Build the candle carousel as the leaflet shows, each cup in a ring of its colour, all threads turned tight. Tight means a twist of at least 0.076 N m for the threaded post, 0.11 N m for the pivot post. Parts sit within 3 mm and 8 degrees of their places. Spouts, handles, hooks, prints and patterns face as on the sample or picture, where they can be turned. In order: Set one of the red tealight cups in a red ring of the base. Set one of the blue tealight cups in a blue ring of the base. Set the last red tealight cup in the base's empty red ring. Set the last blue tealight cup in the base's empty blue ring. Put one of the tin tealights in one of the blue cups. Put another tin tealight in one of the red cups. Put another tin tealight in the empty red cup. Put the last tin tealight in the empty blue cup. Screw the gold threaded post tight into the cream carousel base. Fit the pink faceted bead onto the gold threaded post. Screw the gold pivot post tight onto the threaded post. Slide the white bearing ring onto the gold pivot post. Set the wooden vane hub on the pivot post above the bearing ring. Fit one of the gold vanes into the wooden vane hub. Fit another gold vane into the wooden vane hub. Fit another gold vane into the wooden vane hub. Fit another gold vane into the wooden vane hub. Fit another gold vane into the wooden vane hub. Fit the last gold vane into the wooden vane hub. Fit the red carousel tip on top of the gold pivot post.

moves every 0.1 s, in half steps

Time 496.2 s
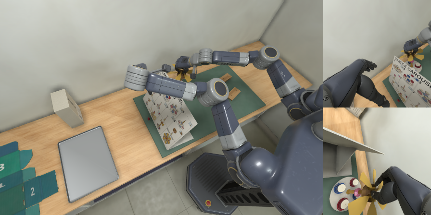C558 R537686432511595530406500534007t516531625i516562625m507544567r490541560l479539555e635633409 L488640370517597516528510405096t515512623i521394624m504394625r487393622l472396602e554622342

R509482496r500501504
R517490492i500501500m500500502r500500502l500500502
R522498493r500500502
R520500493m500500502l500500502
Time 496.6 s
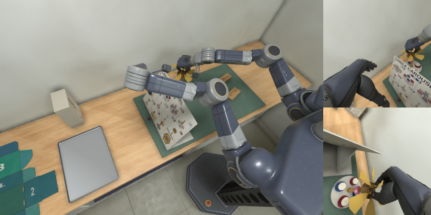C558 R540684431511595531406500534008t515530625i516563625m507544570r490541564l478539558e638632409 L488640370517597516528510405096t515512623i521394624m504394625r487393622l472396602e554622342

R514500495m500500502r500499501
Rm500500502r500499501
Rm499500502
Rm499500502l501500500
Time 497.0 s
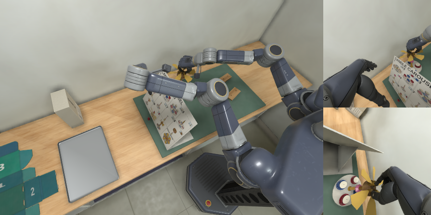C558 R541684430511595530406500534008t515530625i516564625m507543573r490540565l478539560e639631410 L488640370517597516528510405096t515512623i521394624m504394625r487393622l472396602e554622342

hold
Rm500500501
hold
R503500500
R504500502
R504502502
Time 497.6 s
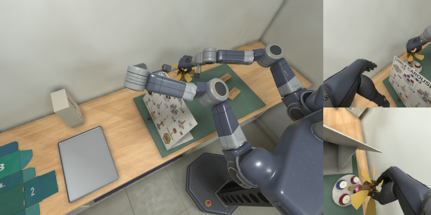C558 R541684431511595530406500534008t515530625i516564625m506543574r490540566l479539560e639631410 L488640370517597516528510405096t515512623i521394624m504394625r487393622l472396602e554622342

R503506500
R502508499i499499500
R503510498
R503512498
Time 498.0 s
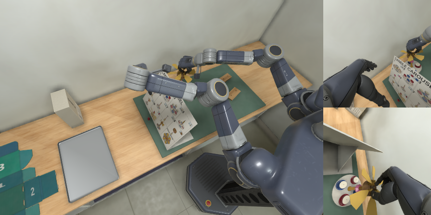C558 R541685431511595531406500534007t515530625i515562625m506543574r490540566l479539560e639632410 L488640370517597516528510405096t515512623i521394624m504394625r487393622l472396602e554622342

R503514498
R502516499
R503516500i499502501
R504514499
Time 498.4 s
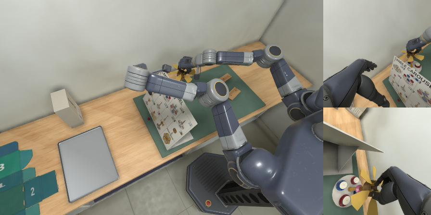C558 R541686431510595531406499534006t515530625i515561625m506543574r490540566l479539560e639633410 L488640370517597516528510405096t515512623i521394624m504394625r487393622l472396602e554622342

Ri499503501
Ri499503501
Ri499503501
R506512501i499504501
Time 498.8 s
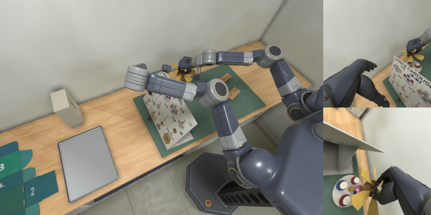C558 R541686430510595531406499534007t515530625i515562626m506543574r490540566l479539560e639633410 L488640370517597516528510405096t515512623i521394624m504394625r487393622l472396602e554622342

R504516502
R504518502
R506520501
R507524502
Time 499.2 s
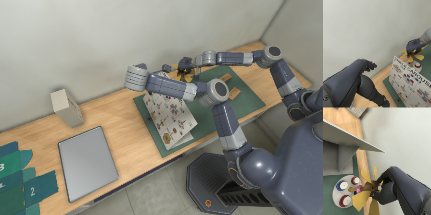C558 R541687430510595531406499534008t515530625i515563626m506543574r490540566l479539560e639633410 L488640370517597516528510405096t515512623i521394624m504394625r487393622l472396602e554622342

R507524502i500502500
R507520502
R507520502
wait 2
R507514502i499503501
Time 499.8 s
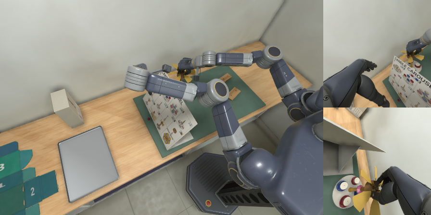C558 R541688430510595531406498534007t515530625i515563625m506544574r490540566l479539560e639634411 L488640370517597516528510405096t515512623i521394624m504394625r487393622l472396602e553622342

R507510502
R507506502
R507504502e496494498
R507502502
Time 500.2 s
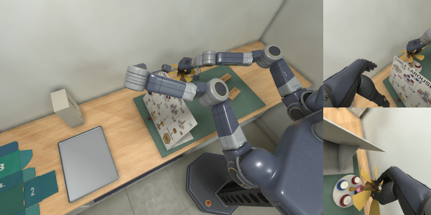C558 R541688431511595531406500534008t515530625i515564626m506544574r490540566l479539560e639633410 L488640370517597516528510405096t515512623i521394624m504394625r487393622l472396602e553622342

R506500501
R504498499i500501500
R503496500
R503492500i500499500
